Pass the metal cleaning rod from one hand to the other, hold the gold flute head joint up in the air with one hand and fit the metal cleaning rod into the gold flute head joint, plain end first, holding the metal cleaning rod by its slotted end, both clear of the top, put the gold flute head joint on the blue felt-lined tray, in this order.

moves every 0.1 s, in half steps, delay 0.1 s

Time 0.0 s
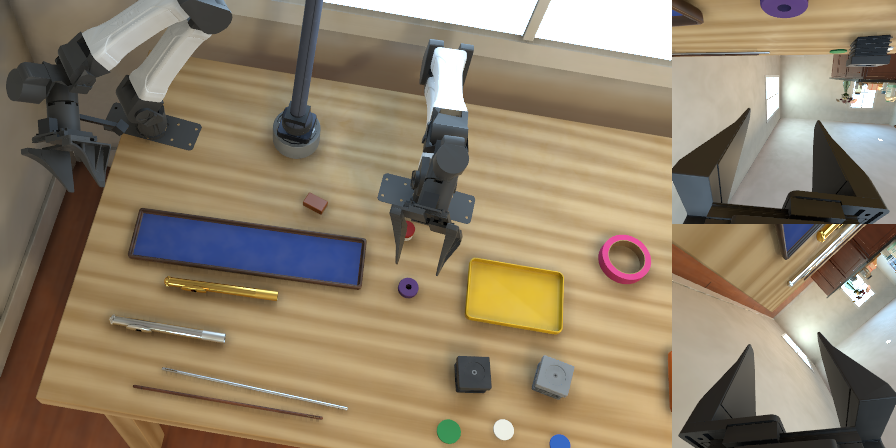C563 R403837434510539408588454490075 L559837395469527409591481463075

hold
R511502491500496504500
R528504475500488511494
R549510452500478520500
R567514434501470523496
R575512422499466529500
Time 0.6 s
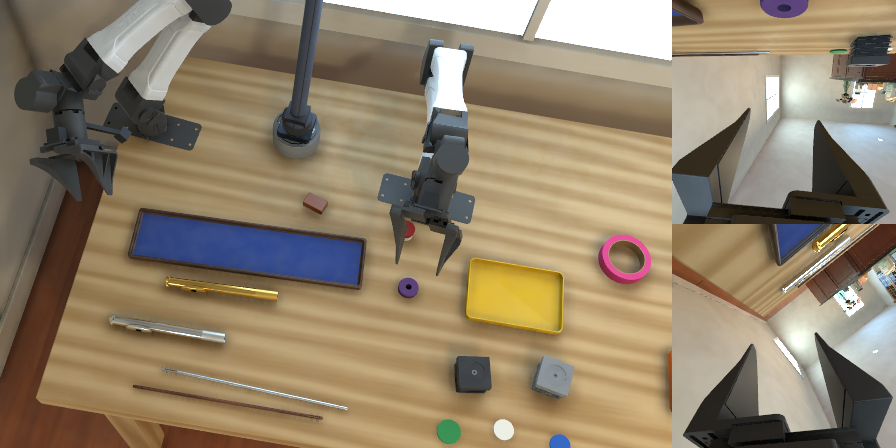C563 R409837428516539409592461499065 L559837395469527409591481463075

R577504416497464532497
R578502418497462532500
R580500417495460535496
R578494414494460535500
R580494413494460535496
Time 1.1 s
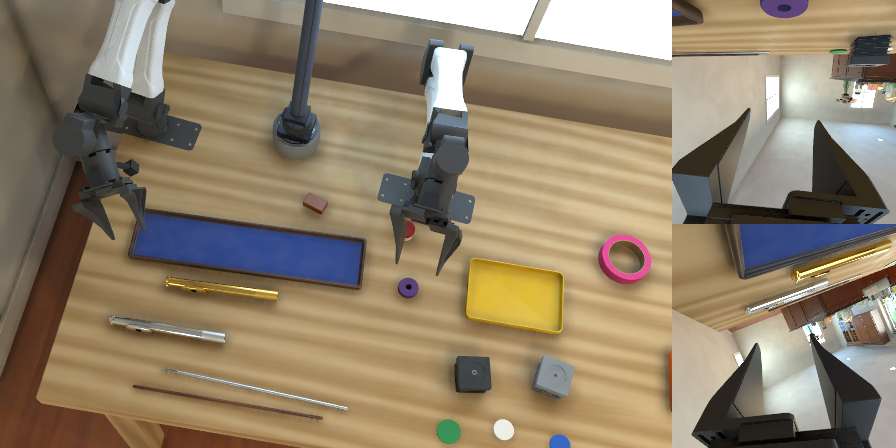C563 R430839408533544417594487530058 L559837395469527409591481463075

R581498415495460533500
R581506417497460534497
R580510419499462533500
R579514420501462532496
R579518422501462532500
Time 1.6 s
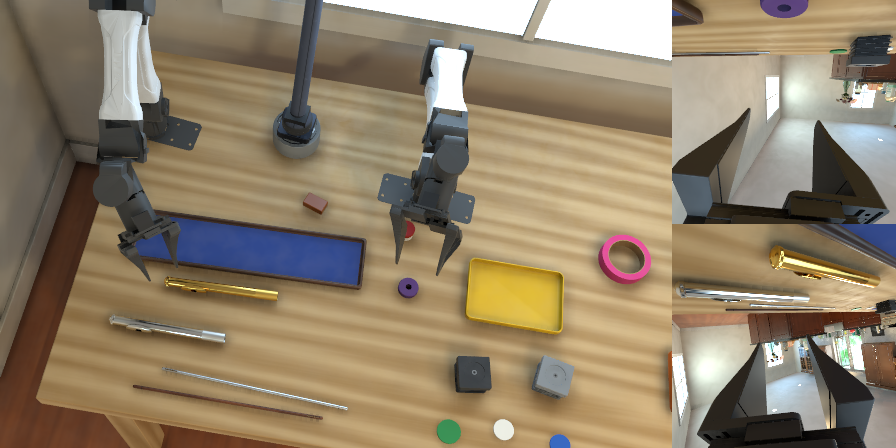C563 R448840389545552428581510558047 L559837395469527409591481463075

R579522422501462532496
R582526423501462532500
R581530421501462532497
R581532421501462532500
R582536423501462532496
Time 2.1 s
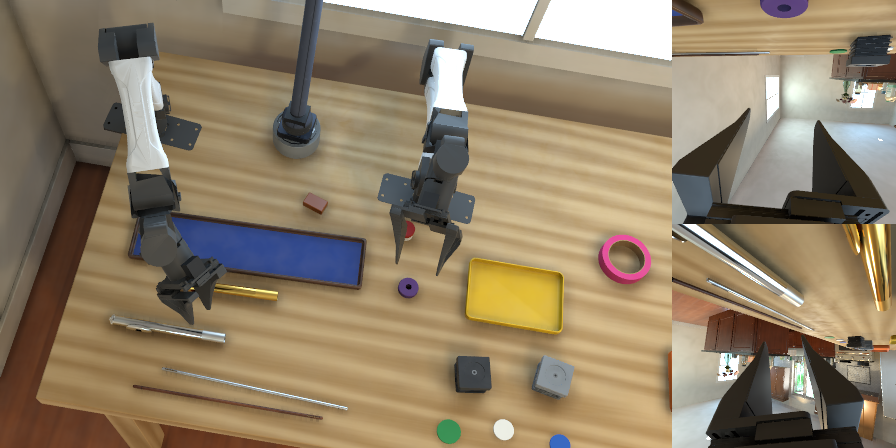C563 R465844372550562440558527577040 L559837395469527409591481463075

R580538424501462532500
R579540426501462532500
R569538433501466532500
R559536446501470528500
R539530465504480518500
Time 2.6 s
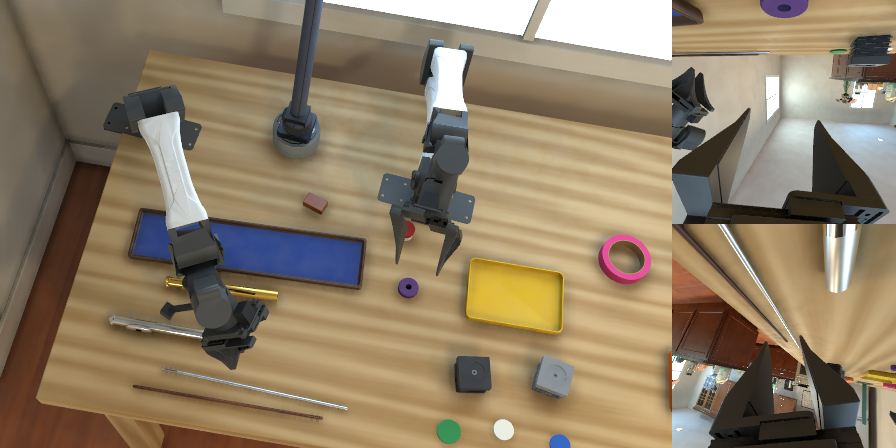C563 R483850353549574454524539589036 L559837395469527409591481463075

R521522484505488511497
R508516499502496506497
R503512501502498504500
hold
R501514502
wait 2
R521516498504498498500
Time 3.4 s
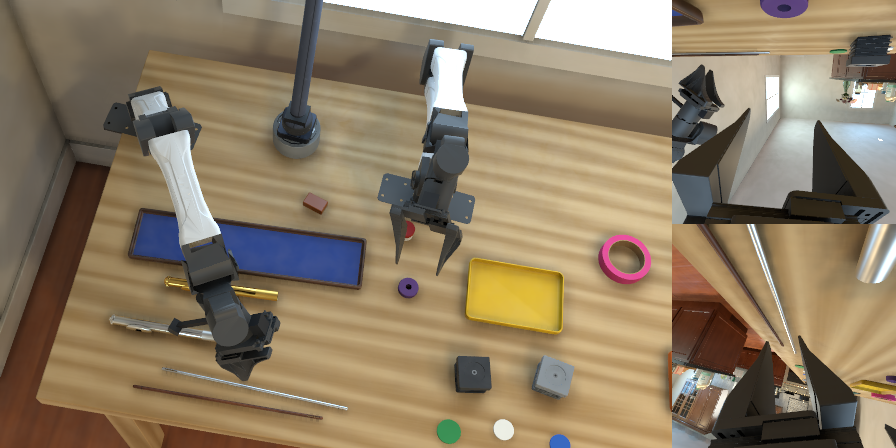C563 R486851351549576457518539590033 L559837395469527409591481463075

R541522493508496492497
R558528488509494490500
R566534486510494489500
R564536487510494489500
R559538485509494490497
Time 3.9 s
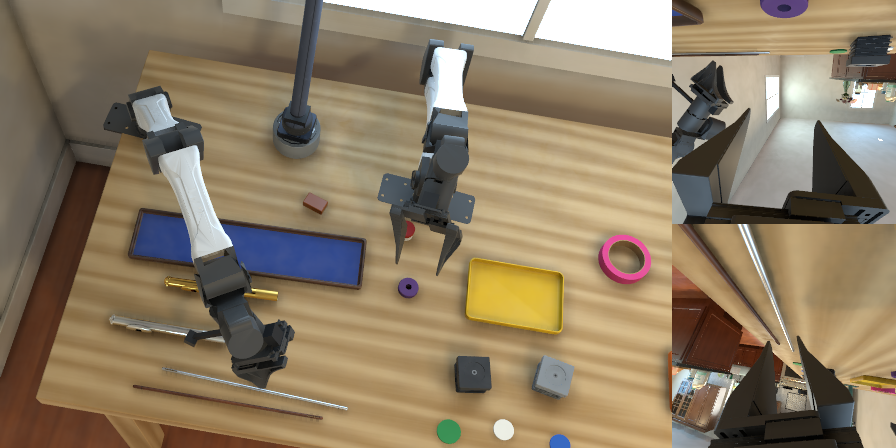C563 R497855347556574461518535592030 L559837395469527409591481463075

R542542491508496492500
R529542492
R517540495506498498500
R515532494504498498500
hold
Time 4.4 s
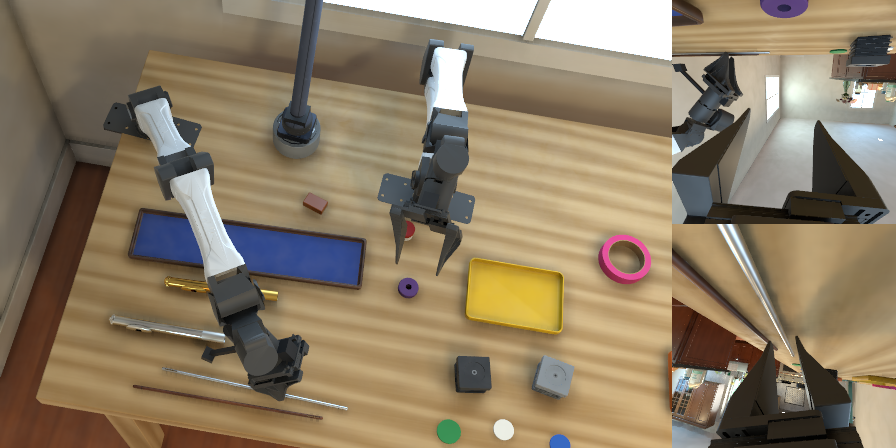C563 R502860344559572463518533593027 L559837395469527409591481463075

R508524503504498500473
hold
hold
hold
hold
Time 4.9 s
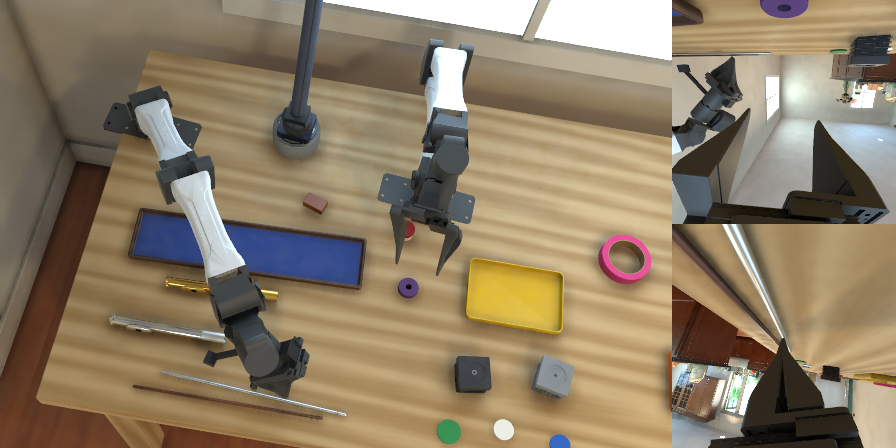C563 R503859342560570461518535592000 L559837395469527409591481463075

hold
hold
hold
hold
hold
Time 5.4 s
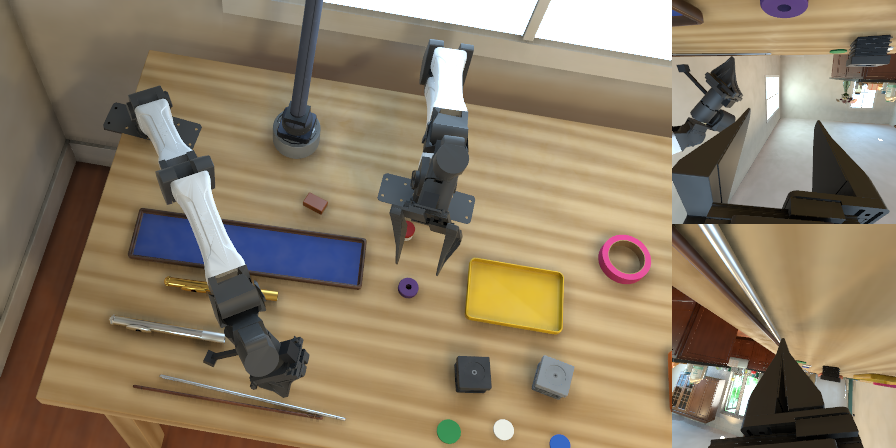C563 R503859342560570461518535592000 L559837395469527409591481463075

hold
R484504509504500500510
R466476506502500499517
R443458514504498500500
R420442511506500498507
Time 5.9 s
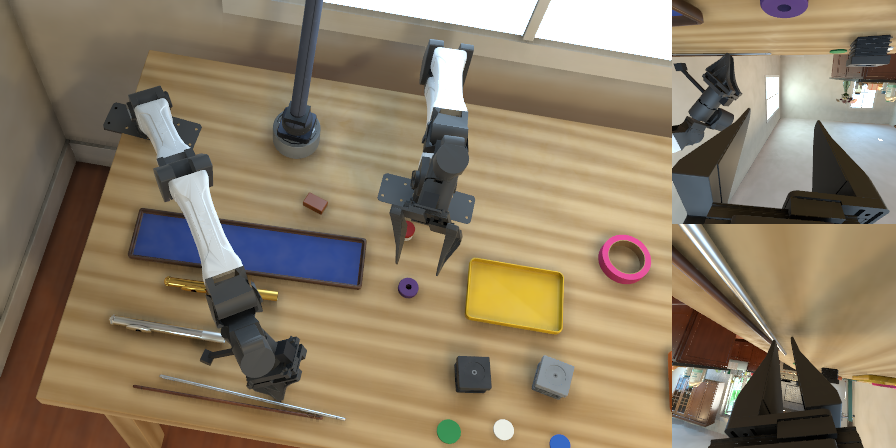C563 R500860343559572463518533593017 L559837395469527409591481463075

R403442503507502497500
R402458499512502497500
R418490503513500499500
R446514502510500498500
R471526498506500498500
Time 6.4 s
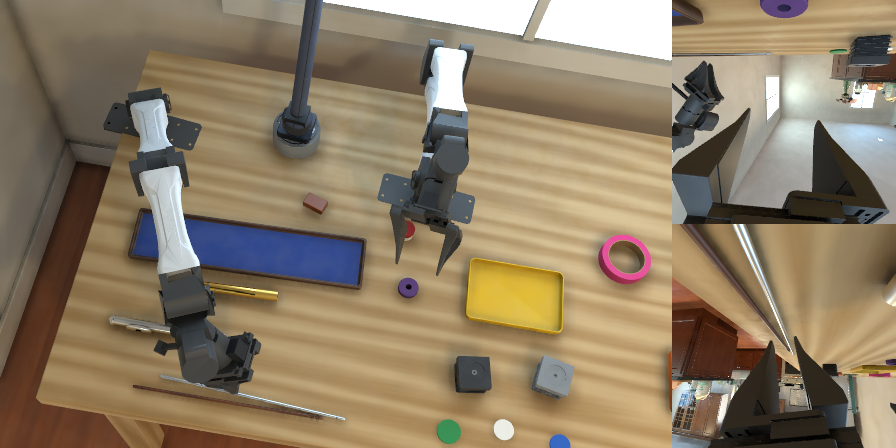C563 R479856345559575470520523595024 L559837395469527409591481463075

R488524498501500497503
R496524502
hold
hold
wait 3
R503500503497498499493
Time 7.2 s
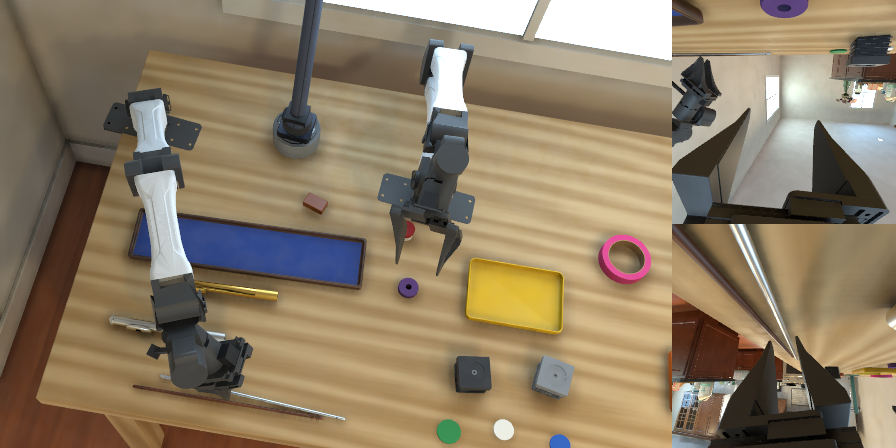C563 R477859344559575470520523595027 L559837395469527409591481463075

R506502504497498497492
R503506503
R504502500
R504500500
R504500500497498499500
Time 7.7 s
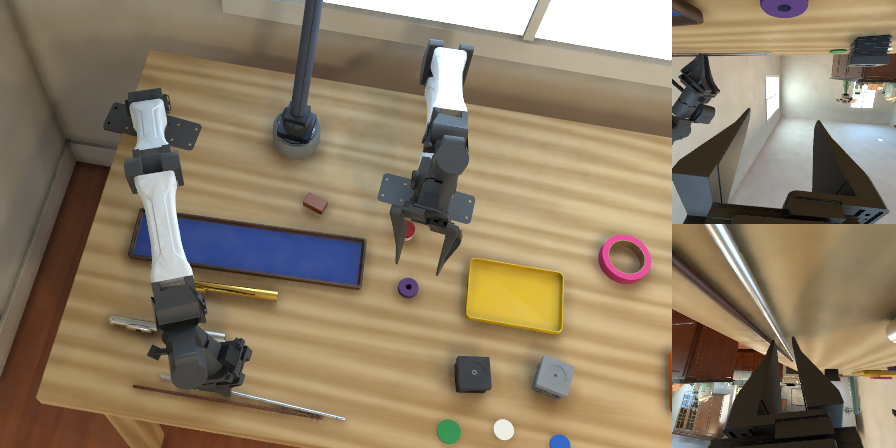C563 R477862344559575469520523595019 L559837395469527409591481463075

hold
hold
R504514505502498499494
R504526509504498500481
R503526507
hold
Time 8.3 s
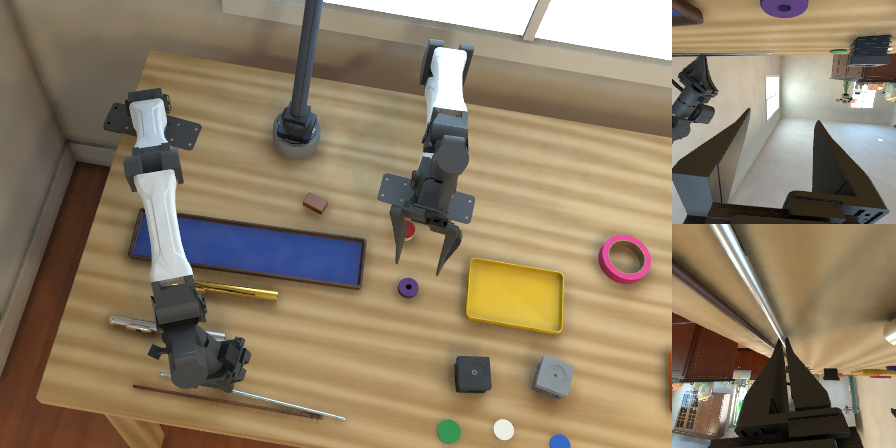C563 R478862345560574470520523595005 L559837395469527409591481463075

R500524509505498502500
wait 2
R502498514505500502500 L492492491503500501500
R502470521 L482486479504502505497
R505440531504506500500 L469480468509504507500
R510414537506512498500 L462476462512504508497
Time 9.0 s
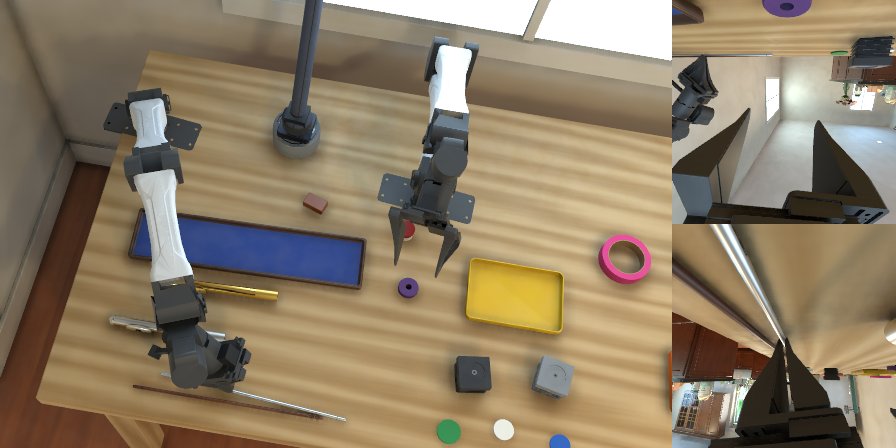C563 R478861346559575471520521596005 L557837393467530410591484461072

R517406539510524493500 L454474464517508508500
R521414539517536488500 L449476472520510511500
R525428537521544484500 L447480484530510513500
R527440536524548481500 L446484495539512516496
R526448535525550478500 L445486504545514518500
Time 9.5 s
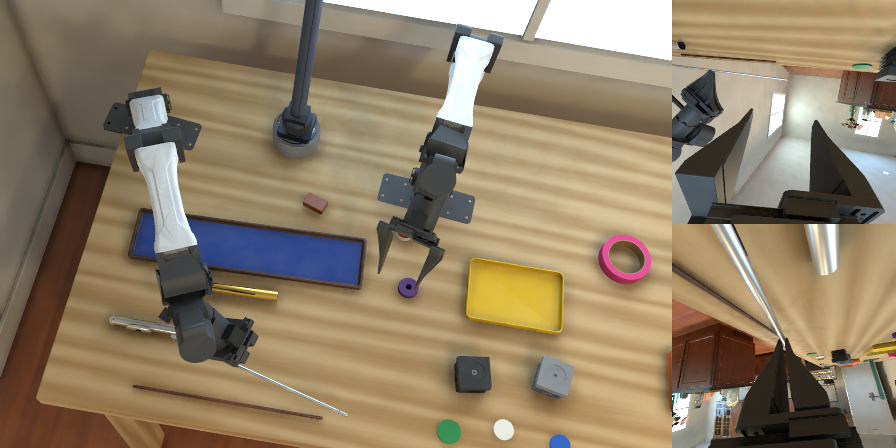C563 R482847355557575468544504589004 L546834388459544420589499454065

R522452536525552476500 L443486510549516518500
R520452537523552473500 L442488512551516517500
R522450536520552472500 L442484512552516519495
R522448536517552469500 L442482512550516520500
R521450532516552467500 L442482512550516520500
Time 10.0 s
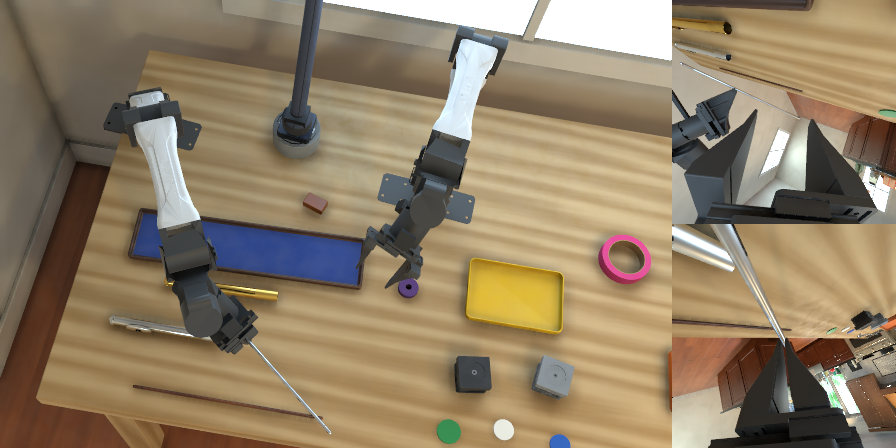C563 R486840363557572461575475561005 L534832389444564447581529449060

R516454532513550464500 L442482512549516518500
R512458528510550463500 L443480514550516520496
R510462528507552462500 L442478512552516519500
R511462526507552462500 L445478513552516519500
R510464524505550461500 L443478514552516519500
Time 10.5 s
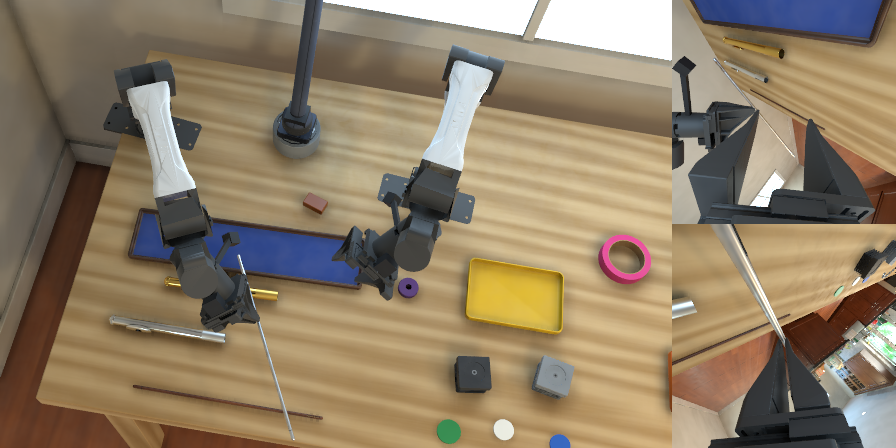C563 R489833370556562445581447523005 L522828392430569482569559458056

R510466522500550461500 L443478514550516520495
R506470519496552460500 L442476512550516520500
R505472517495550459500 L444476511549516518500
R504472514493544464500 L452480510544514516500
R503474512494534470500 L460484509536510513500
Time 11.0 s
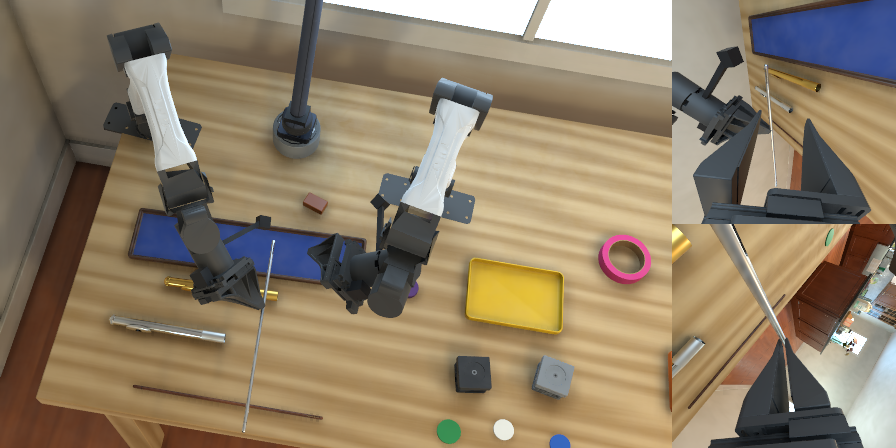C563 R491830375547548426564424491005 L509824394421559516555580477051

R501478508494522481500 L475488507524506509500
hold
hold
hold
L482512504507502501491
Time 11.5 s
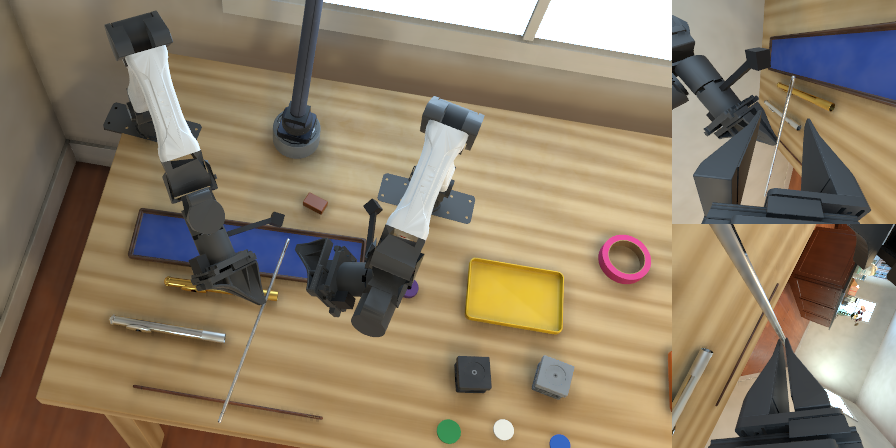C563 R491829376541543420555418484005 L506823395419553525551585485051

L469526505508502503480
L458538508510502502500
L455542513512502502497
L458542514
L463540514506502499500
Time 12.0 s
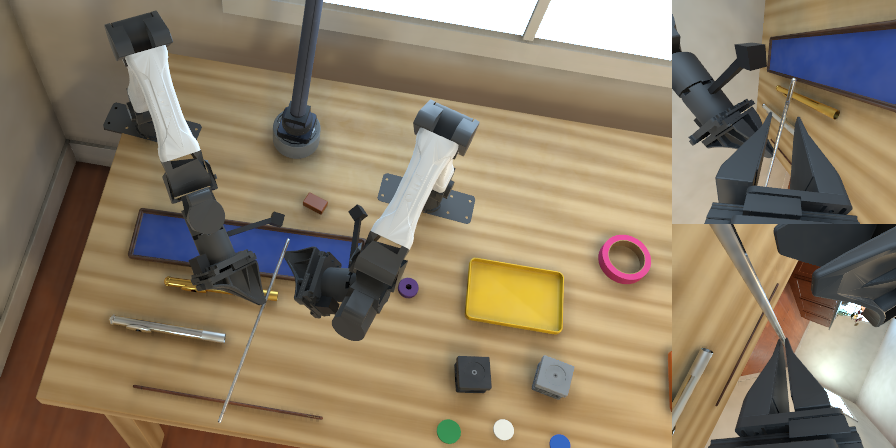C563 R491829376541543420555418484005 L498830396419552528550586489028

L471532513
L474526511
L485520506503500497500
L493514503503500497497
hold
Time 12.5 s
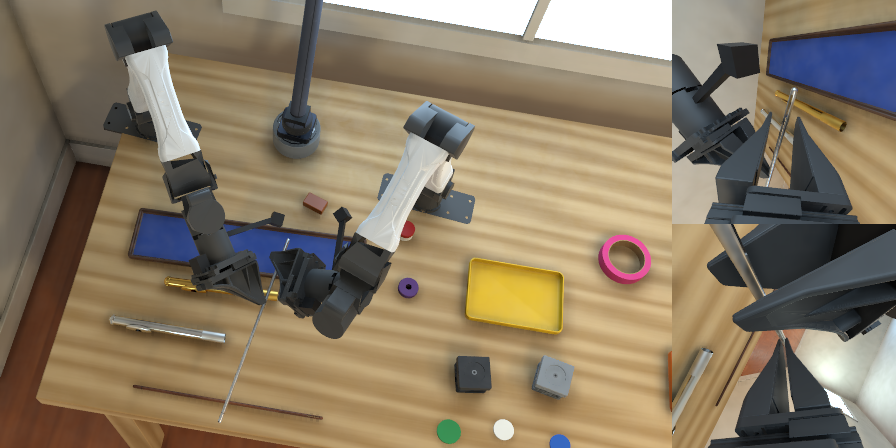C563 R491829376541543420555418484005 L493833398419551529550586489025

L499512503501500497475
hold
hold
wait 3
R503482501494500496523
hold
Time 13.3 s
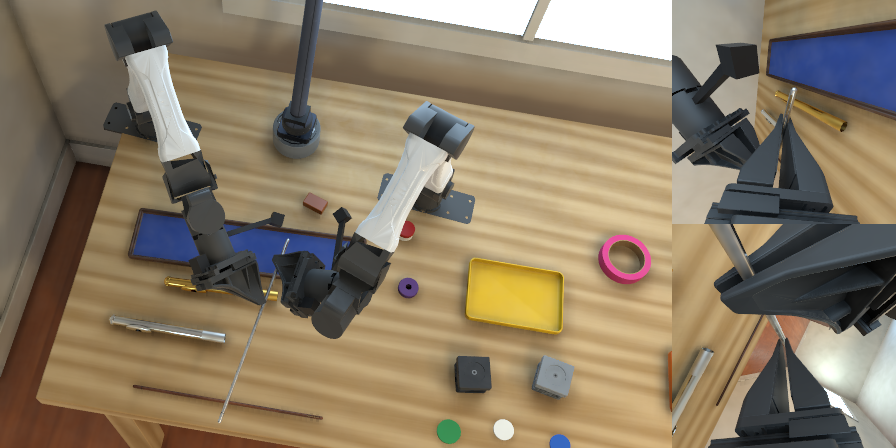C563 R490829376541543420555418484005 L493833398419551529549586488005

hold
hold
hold
hold
hold
hold
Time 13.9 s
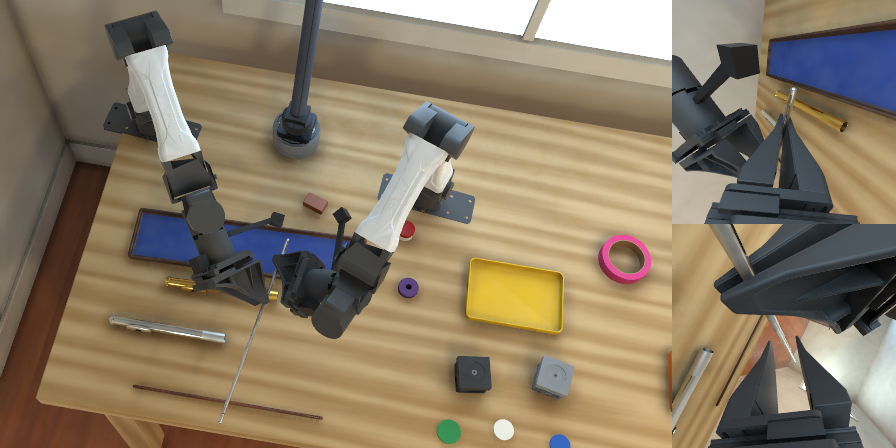C563 R491829376541543420555418484028 L493833398419551529549586488005

R494482507497500499505
R480480515500500500500
R473476523498494505504 L513512499498502490500
R469470524497486514500 L537512490490510478500
R475482522497476528500 L563508485480520465500
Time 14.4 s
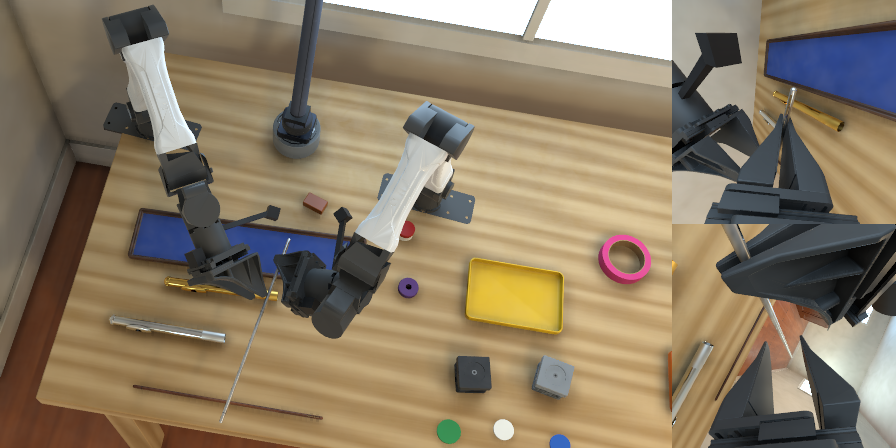C563 R487825379542544421559420487037 L496834398423556531554583486005

R486506519498464540500 L588504477470528456500
R499516518497454549500 L603502477465532450500
R505516517496450550500 L610500478463534446500
R503518516496452552504 L612500482463534446500
R501524517497452554500 L615504483462536449500
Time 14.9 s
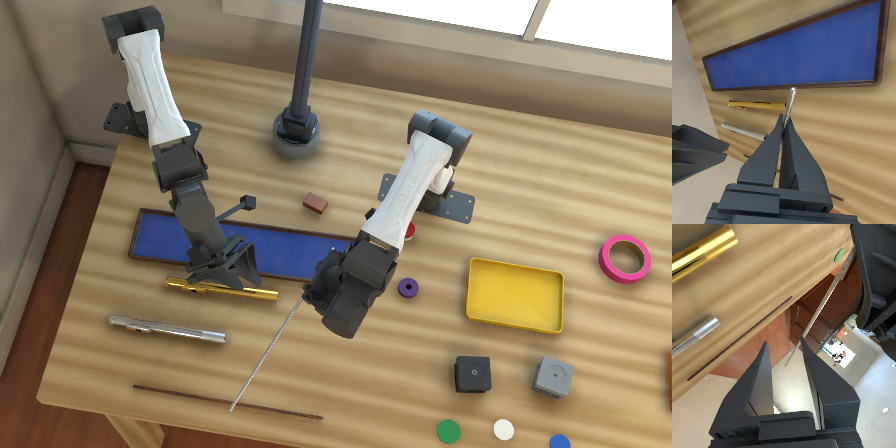C563 R485828383547559434584447513041 L519835394459587527573549452005

R502526519498452555500 L618502481460538452500
R502526519498452555500 L621498471452540455500
R502526519497452554500 L623496472452540460500
R504528518495452554500 L623498472453542462500
R503530516495452554503 L620500476453544466500
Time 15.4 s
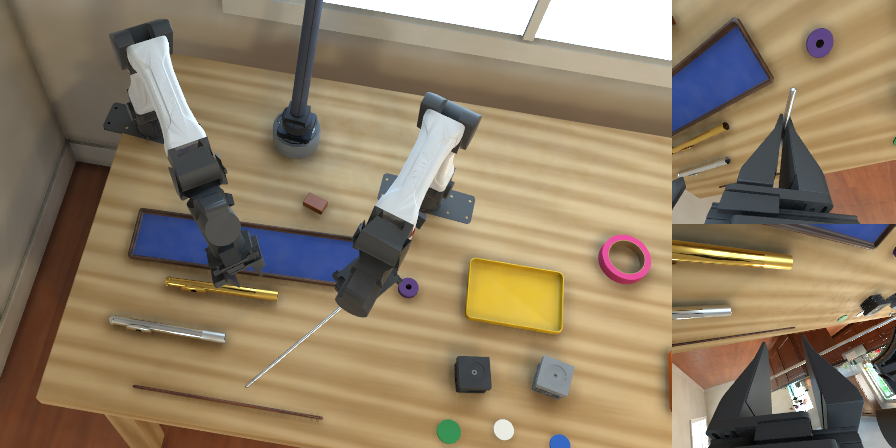C563 R485833387541575448588482544041 L543837389495600504564506424005

R505530515495452554500 L618500479452546471500
R506532515497452554500 L618500479453548477500
R509534516498450555500 L616498476455552482500
R511534515496450556500 L614498472458556488500
R511534515495450554500 L614498472463562490500
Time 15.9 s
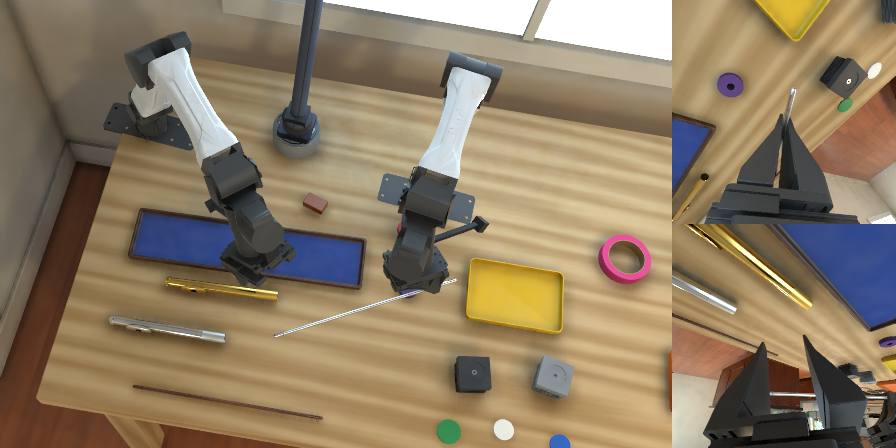C563 R486840391524588459564518575044 L570837384508594466528465410005

R511536515495452554500 L603498475469560494500
R510536513495452554500 L582498482474554496500
R509534511496456552500 L553498486482538499500
R506532513498460545500 L528498494489520500500
R504526509499472533500
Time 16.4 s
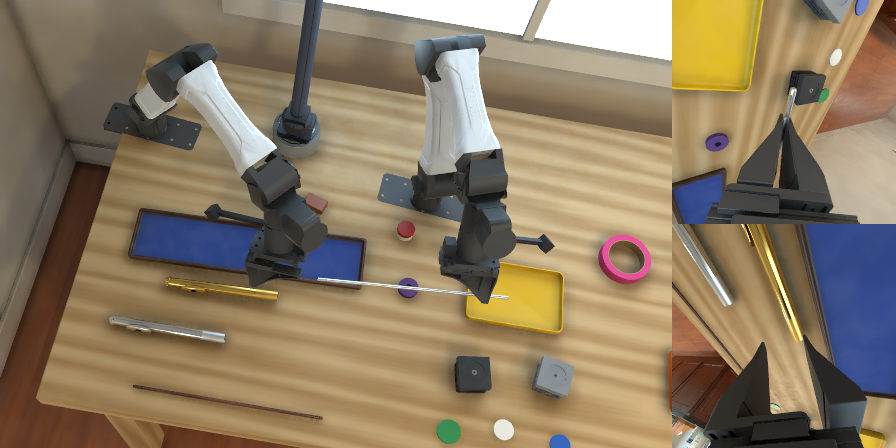C563 R489848395500592460517539590044 L590836379494585447490447416005

hold
R498514505502494510500
hold
hold
R497524497508498503497
R499538492515498500494
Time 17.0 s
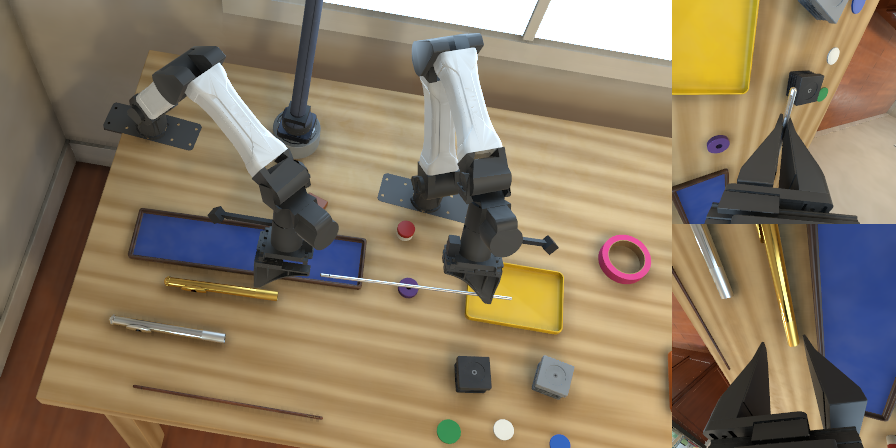C563 R489849395497591459510541591044 L590836379494585447490447416005

R504552489519496498500
R503556486519498498500
R498554486513498501500
R497552488
R498542490
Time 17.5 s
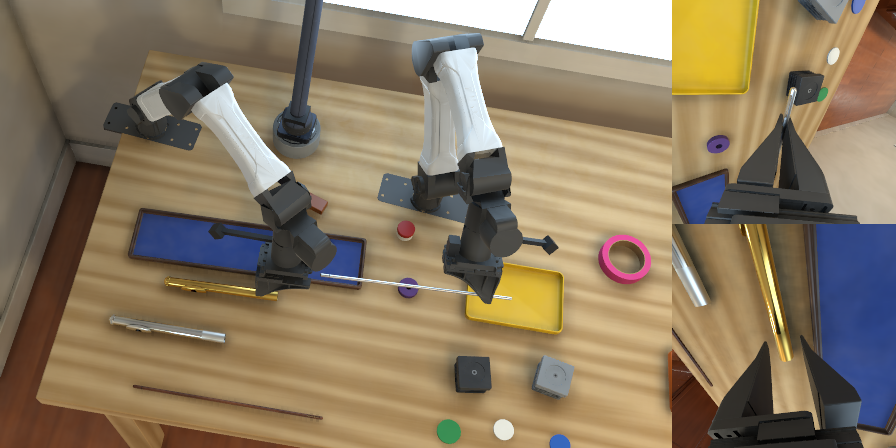C563 R489860394498596470508530595038 L590836379494585447490447416005

R499534492502500499497
R494528496
R494524501
hold
R493522503505498502465
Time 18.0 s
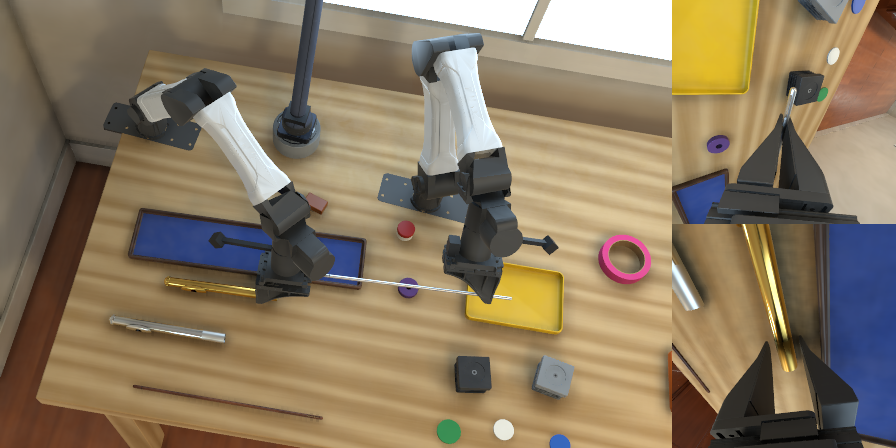C563 R490863392500595469509531595035 L590836379494585447490447416005

hold
hold
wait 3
R496494495503500501500
R498468490500500500500
R498448479498500501500
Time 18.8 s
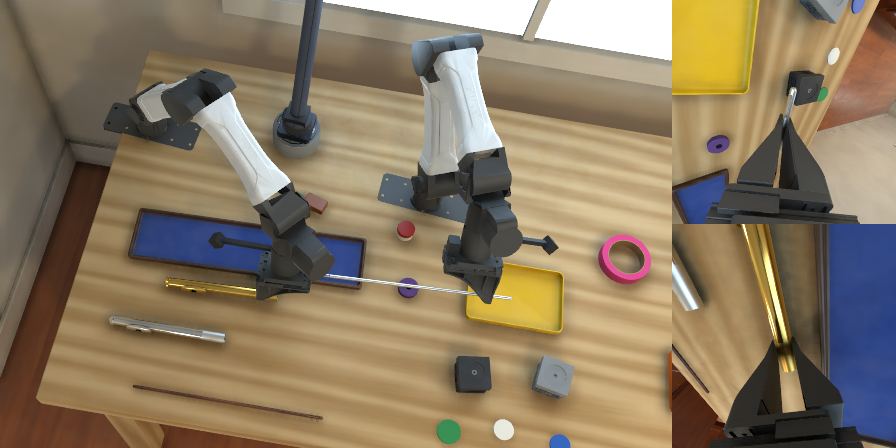C563 R489862392499595470509530595019 L590836379494585447490447416005

R497440469494500502500
R494434452491500504500
R492432440485500506500
R487432429481500506500
R484434424479500507500
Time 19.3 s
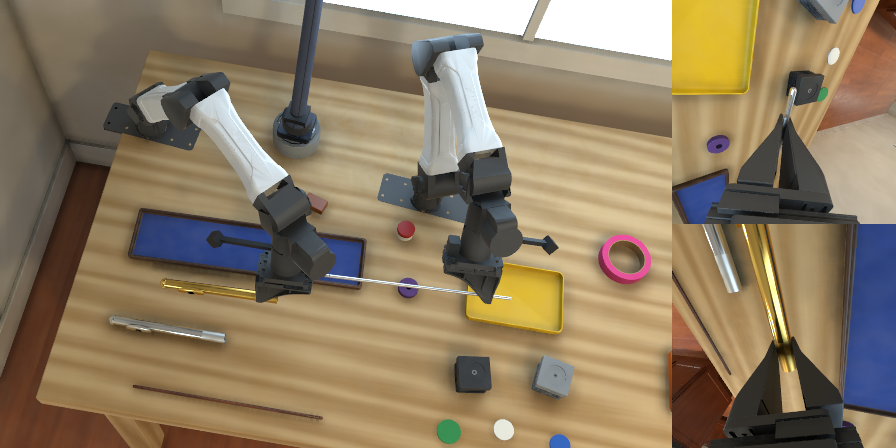C563 R489847383499593464509536593019 L590836379494585447490447416005

R483434420482500508500
R485434421482500508500
R486440432483500507500
R484452448486500508500
R483476470
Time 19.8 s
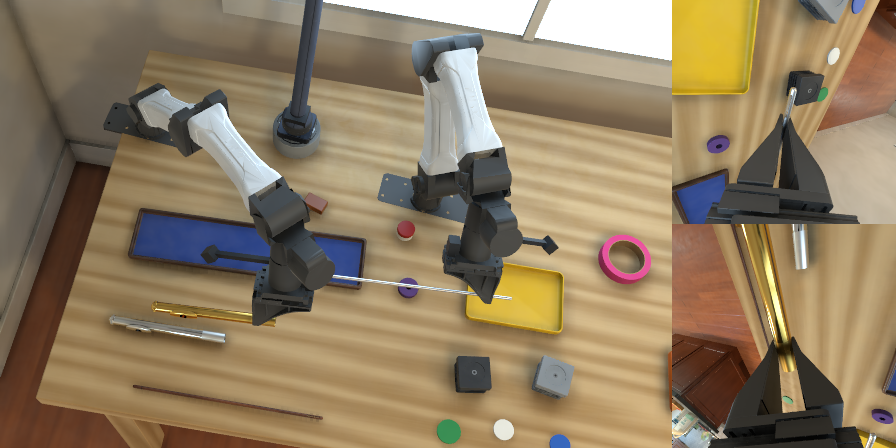C563 R488833367499587451509549587019 L590836379494585447490447416005

hold
R484508498501502508500
hold
hold
R498490510493502503500 L483498481
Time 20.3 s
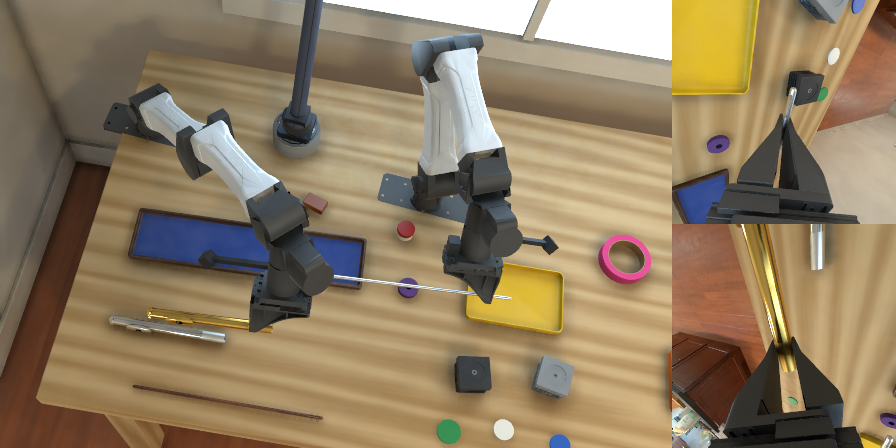C563 R487831364497586449508551586019 L590836379494585447490447416005

R506478524482502499500 L466494462496500500500
R503464542475504498500 L449492448493500499500
R504452555468504497500 L441486439489500500500
R506458559468502497500 L442484447489500500500
R502470560471502498500 L450484461
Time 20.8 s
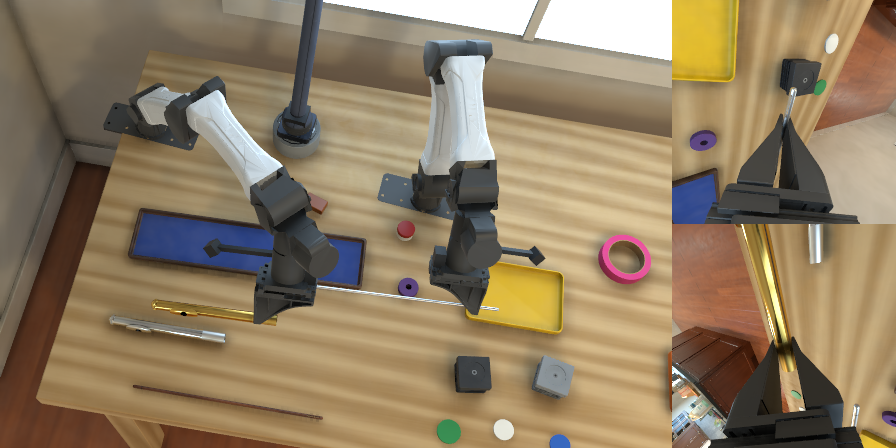C563 R489832373496580441509559580019 L581836371493584445490445417005

R499480553474502500500 L463488479
R498486540479504502500 L473490488
R495492524 L483490492
R494490511492502501500
hold
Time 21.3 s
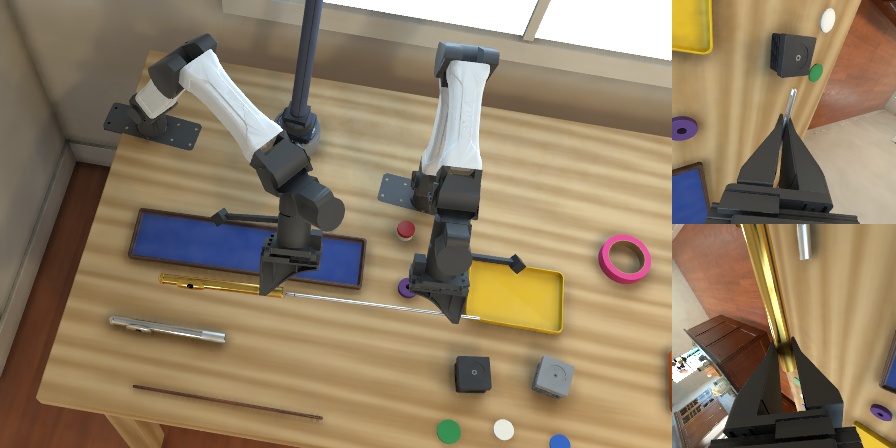C563 R490831382496573431509569572019 L574836369494583445489444418005

hold
R496480500 L500480489495500498500
L500472489494500496500
L498468490496502495500
L498470494498502494500
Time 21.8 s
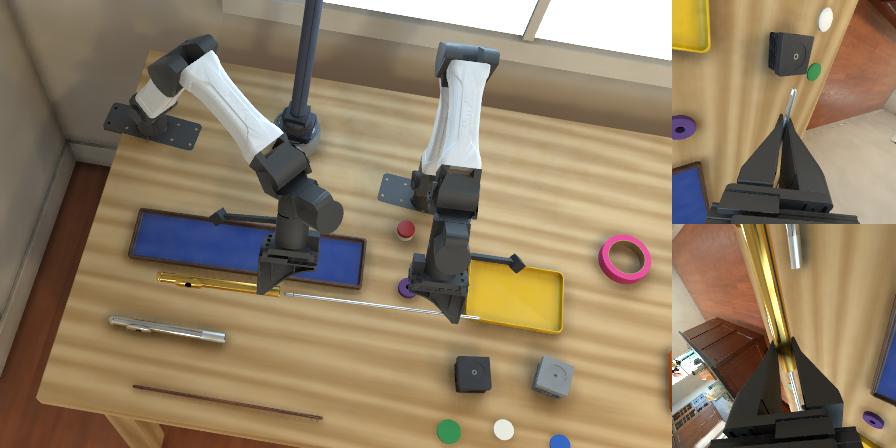C563 R490831382496572431509569572019 L574834369494582444489443418005

hold
L500486496
L500490496499502498500
hold
L498492496
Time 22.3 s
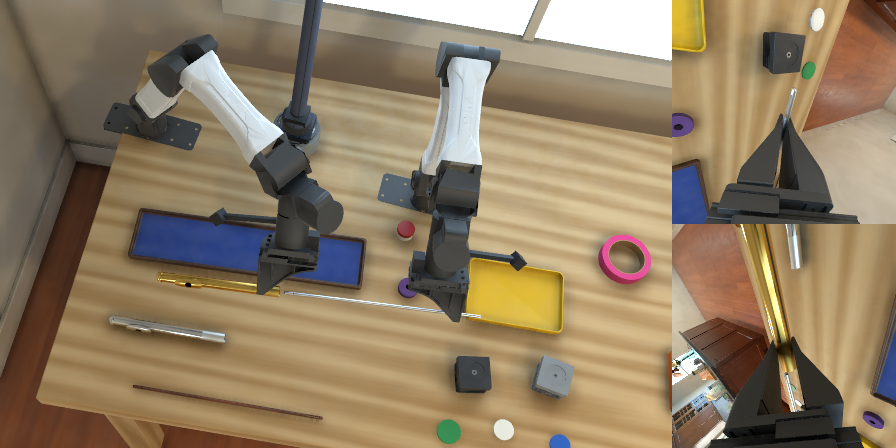C563 R490831382496572431509569572019 L574831368495582444487443419005

L498494496
L496502500499500503500
L490512502498500505500
L487520506498500505500
L484524509
L476516506501500502500
L466508502
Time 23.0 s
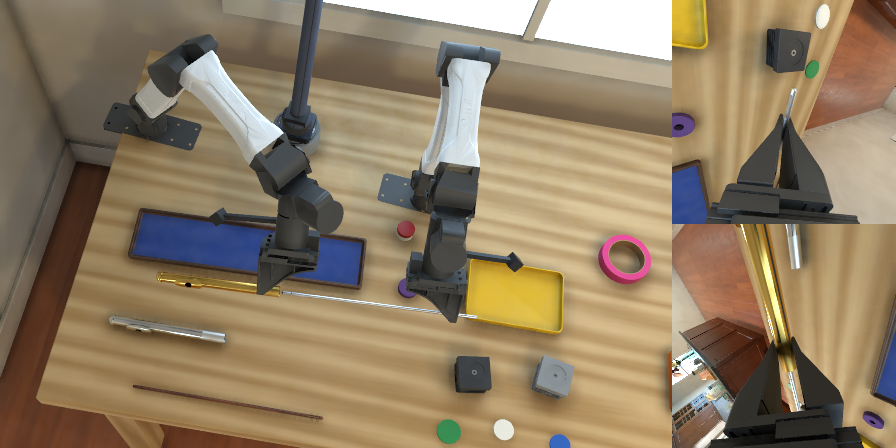C563 R490831382496572431509569572019 L572835370494583444488444418005

L454500500
L443496499
L428494501
L418492501497498499500
L408490505
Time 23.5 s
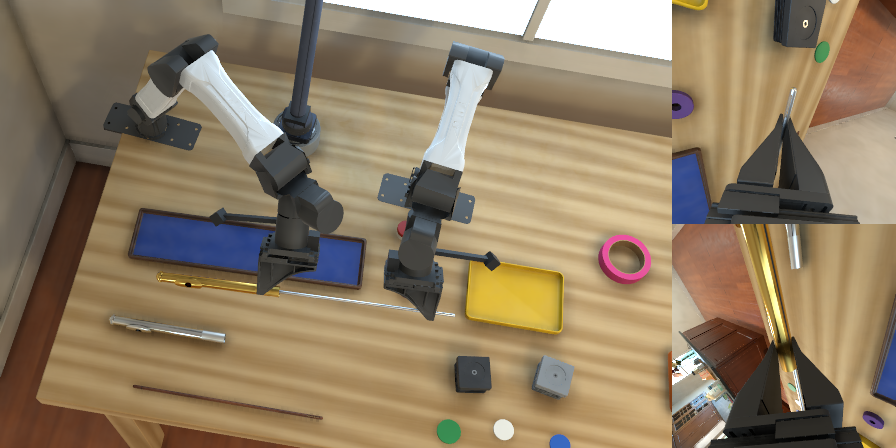C563 R490831382496572431509569572019 L559836371493583445488444418005

L407492508
L408494509
L433496507
L464496503
L487494501
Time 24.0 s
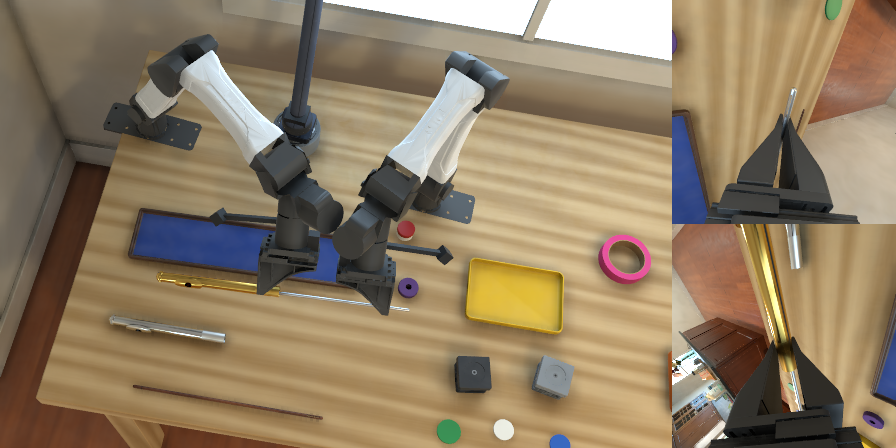C563 R490831382496572431509569572019 L541836373494583444488444418005

hold
hold
R494480501487502501500 L498496496506498499500
R494480501479500502500 L503498497515498500500
R494478502471500504500 L502500499524498500500
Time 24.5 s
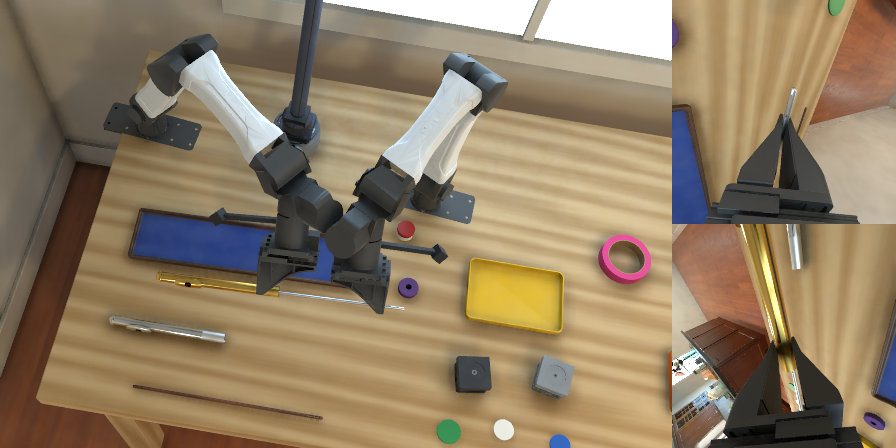C563 R490831382495570428509572569019 L541836373495585448488448416005

R496476502467502504500 L503500501529500501500
R494474502465502504500 L501500502530500500500
R494476501465502504500 L499500503532500499500
R493476503465504504500 L497500503531500497500
R493478503464504503500 L497498503531500497500
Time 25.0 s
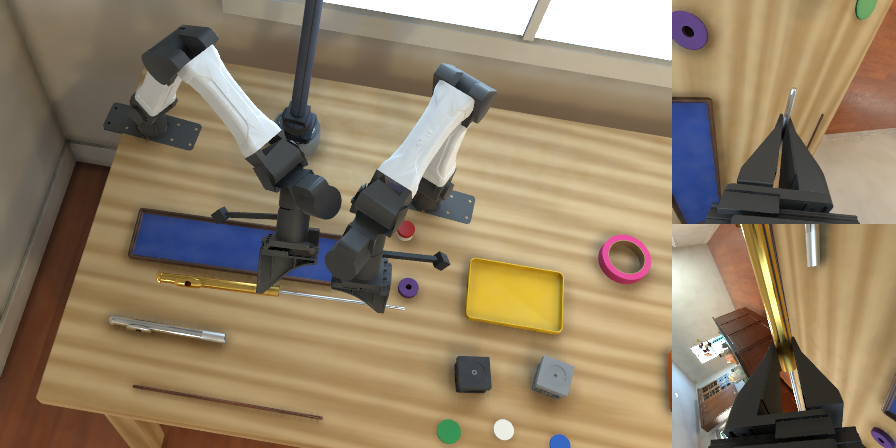C563 R490831383493552415507586551019 L541837374496595470488469406005

R493478505464504503500 L497498503531500497500
R493480505465502504500 L497498503532498499500
R493484505470502506500 L487500506528500499500
R493492505476502506500 L476498506523500499500
R493492505485504505500 L464498507514500498500
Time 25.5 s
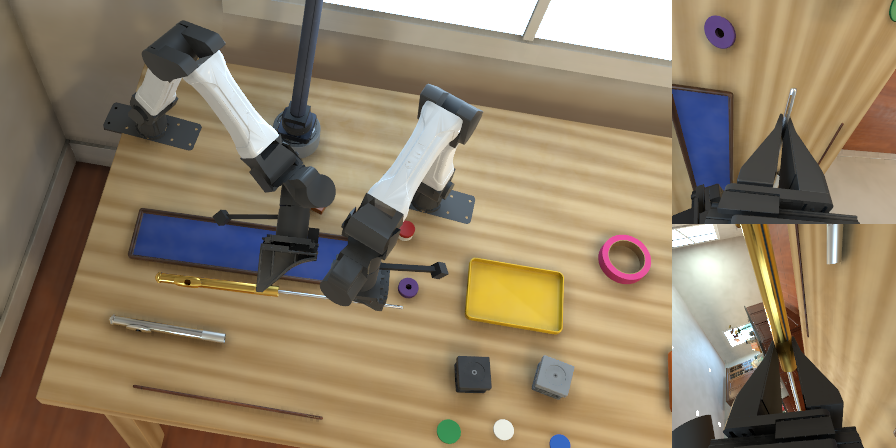C563 R489831383491532406505595531019 L540836376499600492488492401005

L452500506
R497500503 L449500509
L459500505502500499500
L473500503
hold
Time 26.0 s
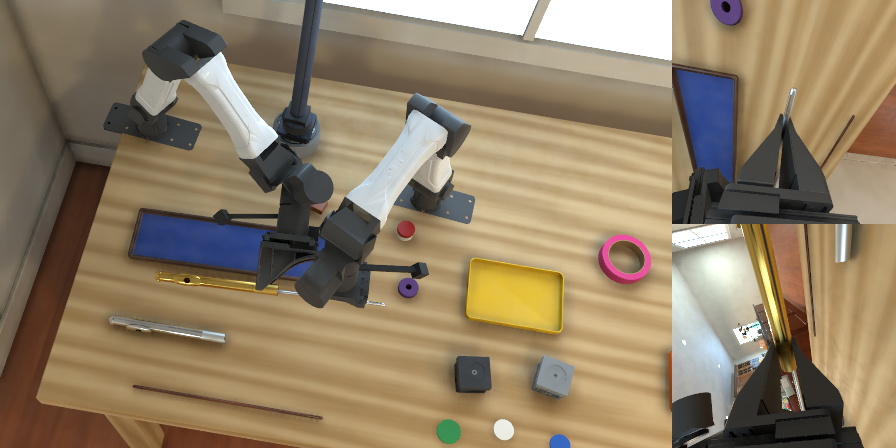C563 R489830384491529405506596528019 L532836377500600495488495401005

hold
hold
L492500501
L487500501
L483498501
L481498502
